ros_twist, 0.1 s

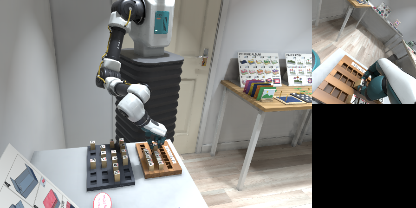R 428 -251 47, 2 4 -100, 34 94 4, 3, tips 16 34 124, 16 59 125, 7 45 63, -10 43 56, -21 42 51. Base. Camera 1031 -716 578, -73 55 -41, 57 82 7

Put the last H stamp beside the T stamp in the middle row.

twist: {linear: {x: 0.002, y: -0.001, z: -0.019}, angular: {x: 0.00, y: 0.00, z: 0.00}}
gripper: {position: 0.000}
thumb: {thumb_x: 0.000, thumb_y: 0.000, thumb_z: 0.000}
index: {index_x: 0.000, index_y: 0.000, index_z: 0.000}
middle: {middle_x: 0.000, middle_y: 0.000, middle_z: 0.000}
ring: {ring_x: 0.000, ring_y: 0.000, ring_z: 0.000}
little: {little_x: 0.000, little_y: 0.000, little_z: 0.000}
cmd_vel: {linear: {x: 0.000, y: 0.000}, angular: {z: 0.00}}
